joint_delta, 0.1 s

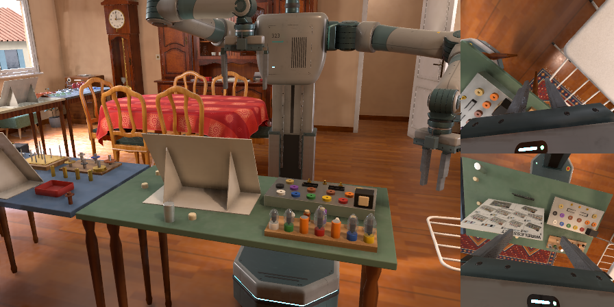R joints 106 32 -94 116 -76 88 -96, 512 -104 1236, 0 0 -100, 0 100 0, 128. L joints 80 63 -105 87 86 -66 -19, 581 507 948, -1 0 -100, 69 72 0, 42. Torso joints 880. Base. Camera 1796 199 1394, -92 -26 -29, -26 96 -2

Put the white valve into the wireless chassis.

R499503500500500500497500 L501499500501499498503500 B501496496
